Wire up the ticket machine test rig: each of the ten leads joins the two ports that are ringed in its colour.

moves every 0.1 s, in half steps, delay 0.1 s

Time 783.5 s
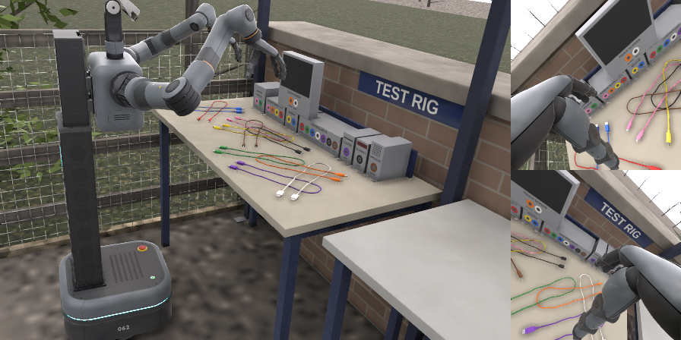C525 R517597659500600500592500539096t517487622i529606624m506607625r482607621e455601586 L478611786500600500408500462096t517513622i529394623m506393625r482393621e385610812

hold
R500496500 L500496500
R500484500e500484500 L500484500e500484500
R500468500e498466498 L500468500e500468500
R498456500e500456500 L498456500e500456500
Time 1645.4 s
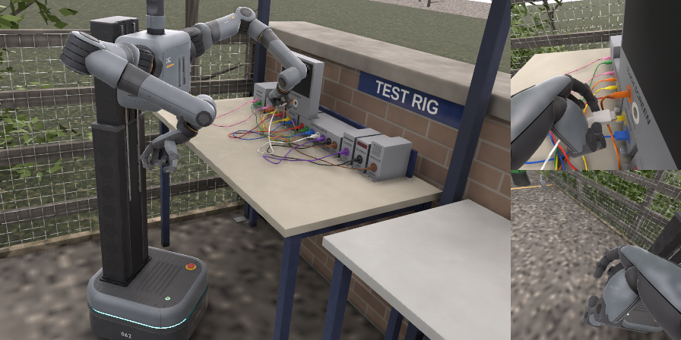C525 R444647550491588453412515545018t517523608i526571609m506544575r487540567e397566548 L544654757536587534573497431007t517471608i525440610m506455563r486457556e494566771

L515498510
L519498512
L517498510500500498500
L513500507
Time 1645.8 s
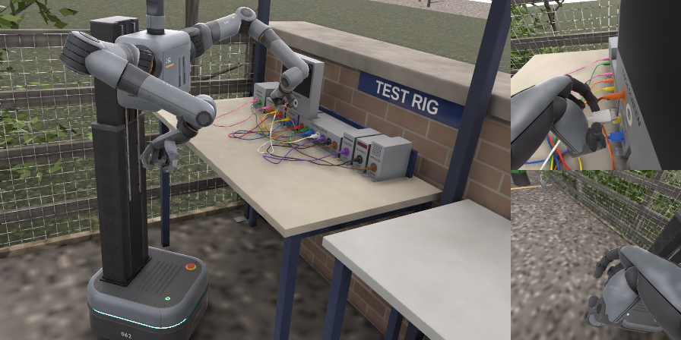C525 R444647550491588453412515545018t517523608i526571609m506544575r487540567e397566548 L547653758535587535573498432007t517471608i525440610m506455562r486457556e494566770

L513500507
L511502507
L507504507
L503504506
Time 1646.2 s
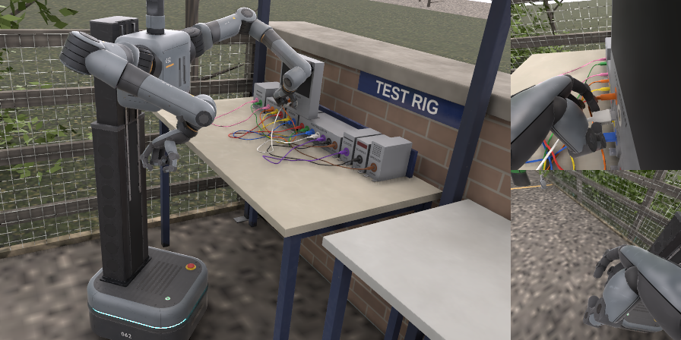C525 R444647550491588453412515545018t517523608i526571609m506544575r487540567e397566548 L550654760536586535573498432007t517471608i525440610m506455562r486457556e495567770

L503504506
hold
L504500502t502490496i499511494m500500501r500500501
L504498502t502488495i499513492
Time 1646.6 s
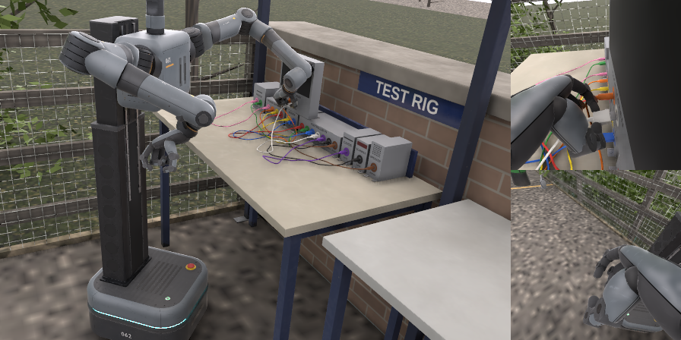C525 R444647550491588453412515545018t517523608i526571609m506544575r487540567e397566548 L550654761536586535573498432007t517471608i525440610m506455562r486457556e495567770

L506494501t503487494i499514491
L506492499t503485493i499516490
L506492497t504483493i499517489
L506494501496498498500t504482492i499518488
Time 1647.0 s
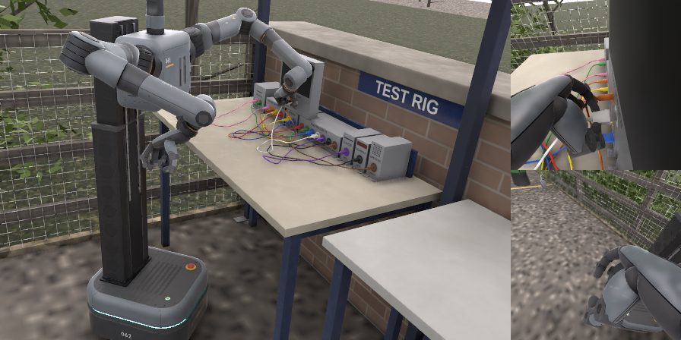C525 R444647550491588453412515545018t517523608i526571609m506544575r487540567e397566548 L551653761536586535573498432007t516471607i525440610m506455563r486457557e495567769

L504498502492498495500t504484493i499516490
L502502504492500495500t504487494i499514491r500500499
L502504504494500497500t504485493i499516490
L504508504502500502500t504483493i498517489
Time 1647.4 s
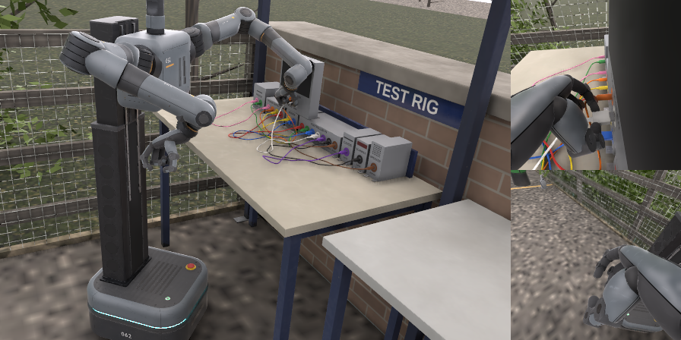C525 R444647550491588453412515545018t517523608i526571609m506544575r487540567e397566548 L551653761538587532574493433007t516471607i525440610m506455563r486457556e493566771

L504508504511500505500t505482492i499518488
L506506503515500508500
L506502501513500507500r500500501
L506500501502500500500
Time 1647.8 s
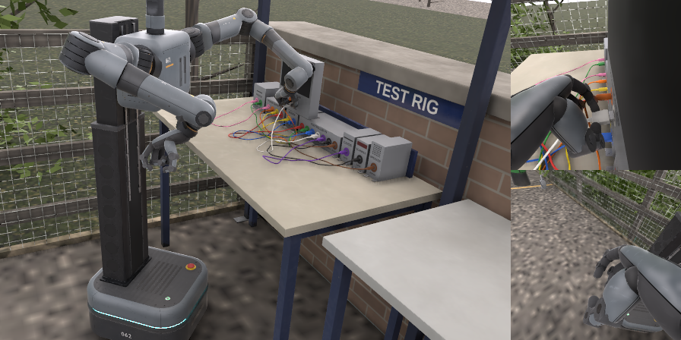C525 R444647550491588453412515545018t517523608i526571609m506544575r487540567e397566548 L551654761534586538574501432007t516471607i525440610m506455563r486457556e497568768

L506498505492500495500
L506498505492500497500
hold
L506500503
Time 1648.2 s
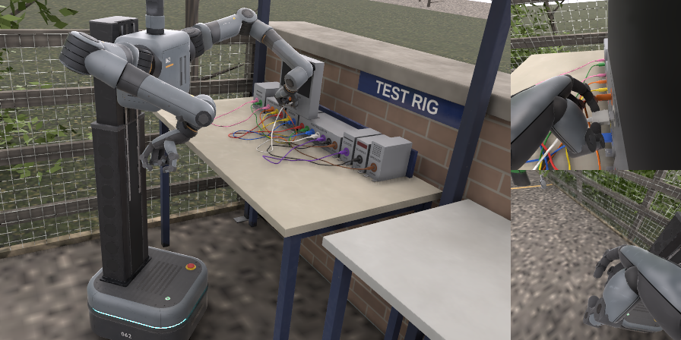C525 R444647550491588453412515545018t517523608i526571609m506544575r487540567e397566548 L551653761535586536574498432007t516471607i525440610m506455563r486457557e496567769

hold
hold
hold
hold
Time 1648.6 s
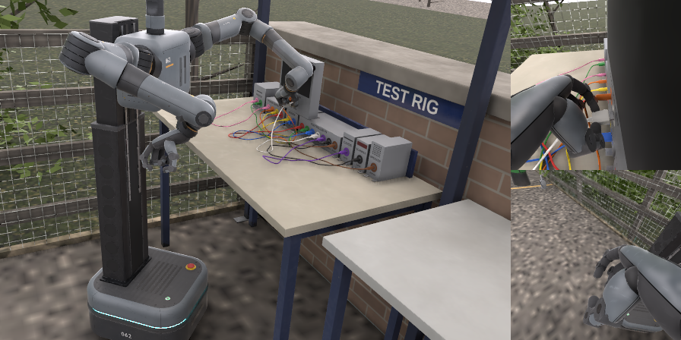C525 R444647550491588453412515545018t517523608i526571609m506544575r487540567e397566548 L552653761535586536574498432007t516471607i525440610m506455563r486457557e496567769

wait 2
L506500505498500496500
L505498507497500494500t505481491i498519487
L505496507494500495500
L505498507494500495500
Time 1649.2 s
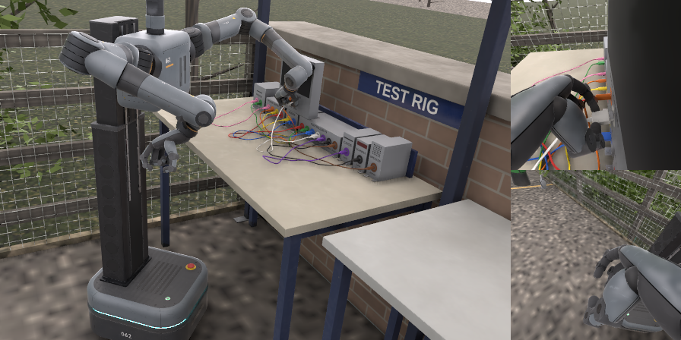C525 R444647550491588453412515545018t517523608i526571609m506544575r487540567e397566548 L552653761538586534573495432007t515471607i525440610m506455563r486457557e494567771

L505498507500500498500
L507498507506500501500
L507500507508500503500
L506502505508500503500
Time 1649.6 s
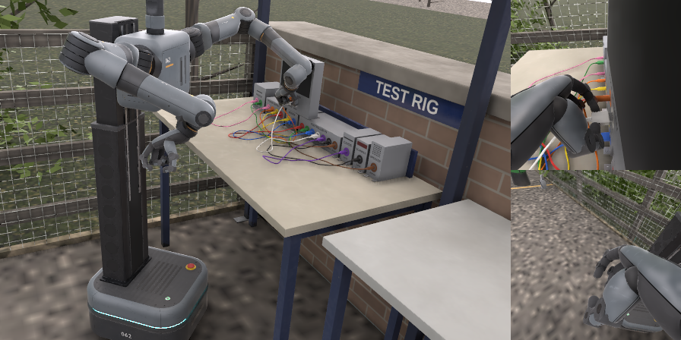C525 R444647550491588453412515545018t517523608i526571609m506544575r487540567e397566548 L552652761539585535573495432007t515471607i525440609m506455563r486457557e495567770

L506502505504500500500
L505502507498500498500
hold
hold
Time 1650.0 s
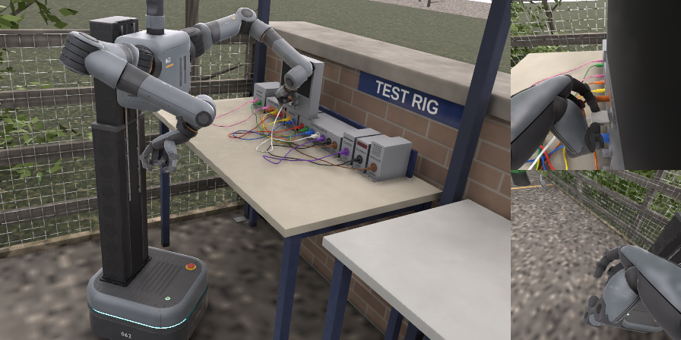C525 R444647550491588453412515545018t517523608i526571609m506544575r487540567e397566548 L552652762539585536573496432007t515471607i525440609m506455563r486457557e495567770

hold
hold
L505500507494498495500t508478489i499522484
L507500507491498491500t508476487i498524482
L507500507491500491500t508475487
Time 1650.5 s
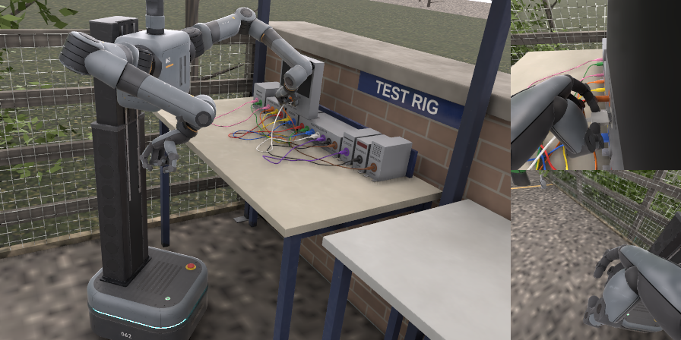C525 R444647550491588453412515545018t517523608i526571609m506544575r487540567e397566548 L552652761540585535573494432007t515471607i525440609m506455563r486457557e494567771

L509500507497500494500
L511498507506500499500t509475486
L511498507516500502500e521496478
L511502509517500506500t507474486i498525482
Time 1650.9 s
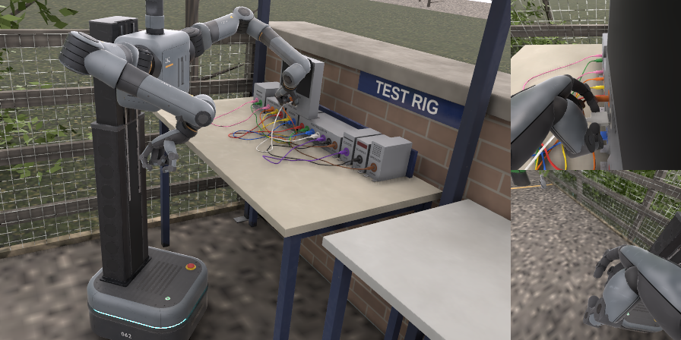C525 R443647550491588453412515545018t517523608i526571609m506544575r487540567e397566548 L553652762542583535573491432007t514470607i525440610m506455563r486457557e494566770

L513504511515500506500
L511506511
L511506509496498498500
L511502507489498495500
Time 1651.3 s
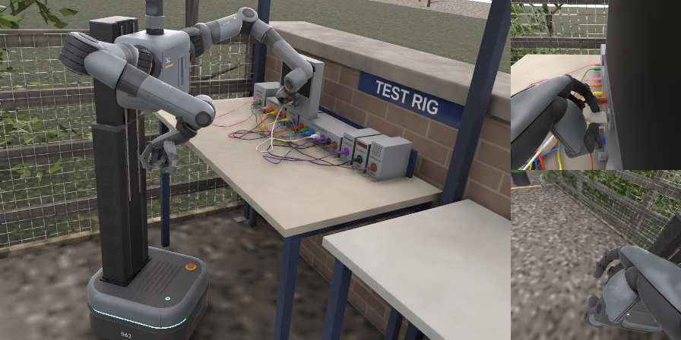C525 R444647550491588453412515545018t517523608i526571609m506544575r487540567e397566548 L553652762540581542573499432006t512470607i525440610m506455563r486457557e497566768

L511500505487500493500
L511502505494500497500
L511502507502500502500i498526481
L511502507504500502500
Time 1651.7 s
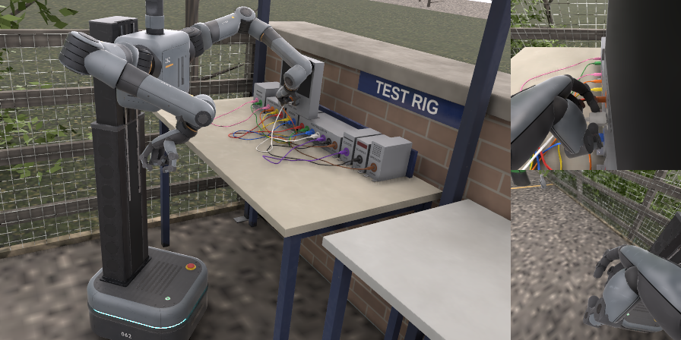C525 R443647550491588453412515545018t517523608i526571609m506544575r487540567e398566548 L554652763542583537573493432006t512469607i525440610m506455563r486457557e495566769

hold
hold
hold
L506502503
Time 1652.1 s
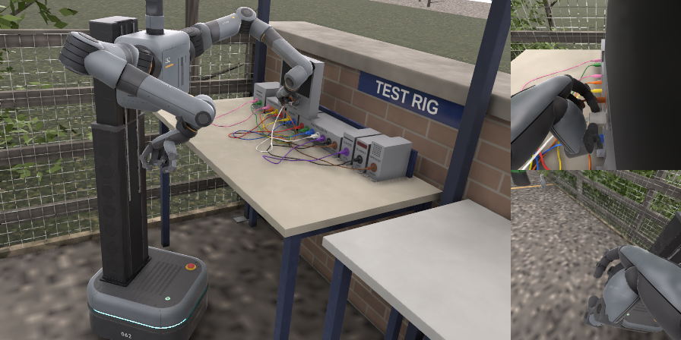C525 R443647550491588453412515545018t517523608i526571609m506544575r487540567e397566548 L554652763542583538573494432006t511469607i525440610m506455563r486457557e495566769

L502502500
L500502500
L496502498t509474486
Lt508480490i499519486m500501502r500501502
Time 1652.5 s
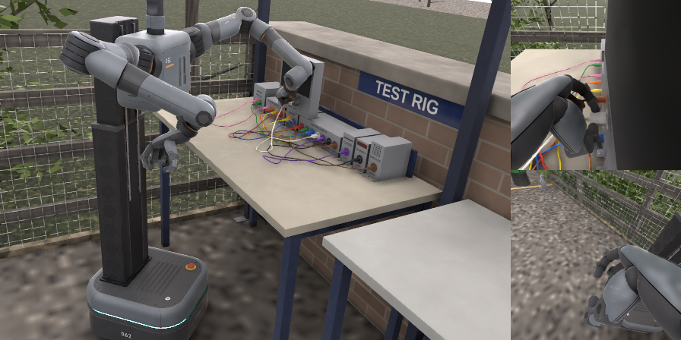C525 R444647550491588453412515545018t517523608i526571609m506544575r487540567e397566548 L554652763542582538573494432006t512470607i525440610m506455563r486457557e495566770

Lt506494498i500505495m500500506r500502506
Lt505504501i501494498m500502508r500501506
Lt505505502i501493499m500501508r500501506
Lt504505501i501493500m500500506r500501505
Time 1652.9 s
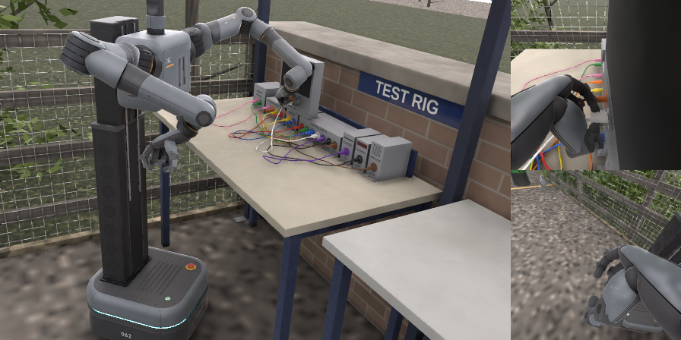C525 R444647550491588453412515545018t517523608i526571609m506544575r487540567e397566548 L553652762542583538573494432009t516472608i525437608m506457570r487459562e495566769

Lt501502499i500494500
hold
Lt499499499
Li500498501
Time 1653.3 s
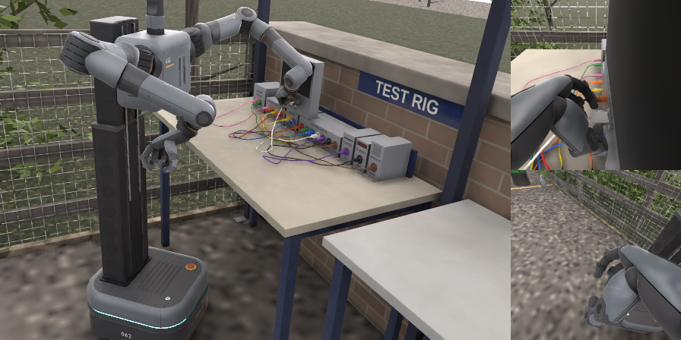C525 R444647550491588453412515545018t517523608i526571609m506544575r487540567e397566548 L553652762542582538573494432015t518475608i526431608m506456575r487460567e495566769

Li500499501
hold
L498500502i500500501
L486492496500498500500
L469482491498494500500t500505500i500496501
L443478488494482499500t500511501i501492500
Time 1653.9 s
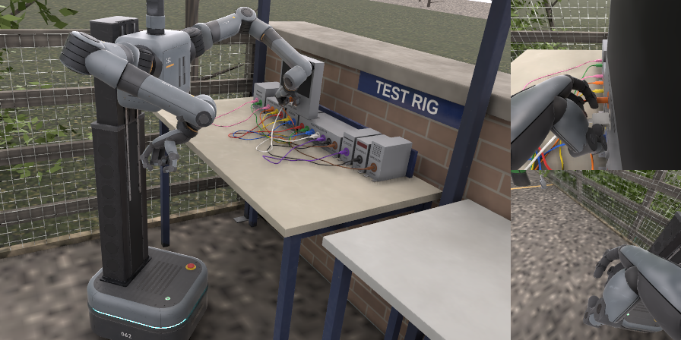C525 R444647550491588453412515545018t517523608i526571609m506544575r487540567e397566548 L551651762541583539574494433015t517474607i526431609m506456575r487460567e493565771

L417480489492472499500t500512502i501491501
L400486491492466499500
L392492494492462501500t500503501
L392498496490458501500
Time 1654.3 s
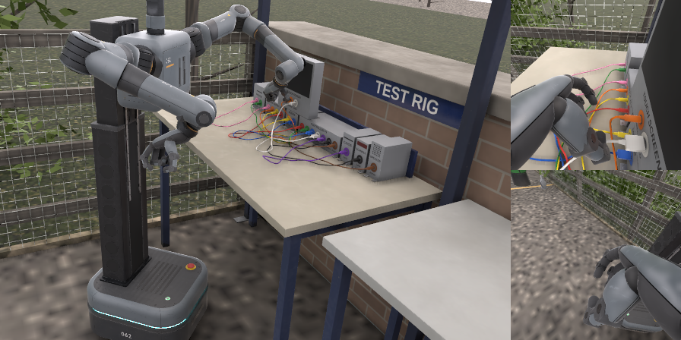C525 R444647550491588453412515545018t517523608i526571609m506544575r487540567e397566548 L532647759533584542587490451031t517486609i527422610m506456575r487460567e484565778

L396502499490458499500
L407502502490462499500
L425502504492466499500
L455502507494472499500
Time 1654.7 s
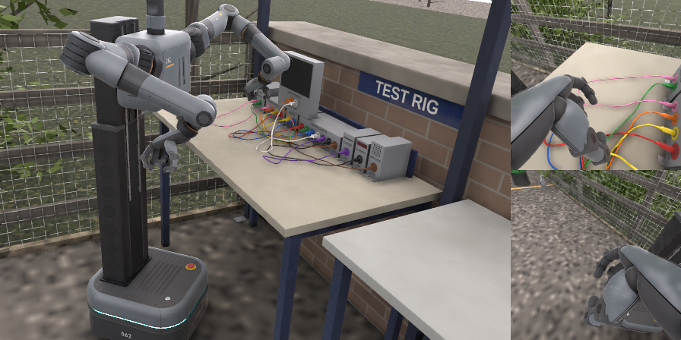C525 R444647550491588453412515545018t517523608i526571609m506544575r487540567e398566548 L510647759522587544597486479031t517486609i527421610m506456575r487460567e471566786

L481502508496482500500
L493502505498490500500
hold
hold
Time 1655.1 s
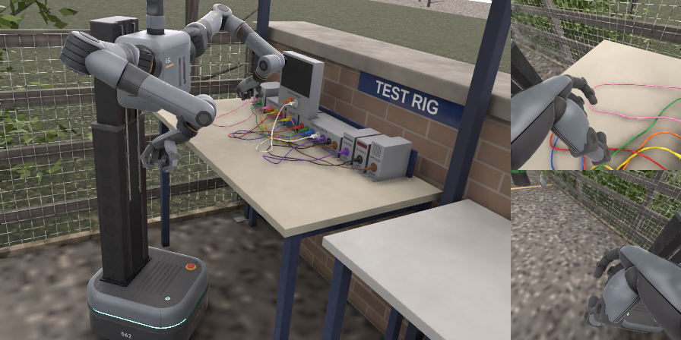C525 R444647550491588453412515545018t517523608i526571609m506544575r487540567e397566548 L506647761517588544598485491031t517486609i527421610m506456575r487460567e468566787

hold
hold
hold
hold
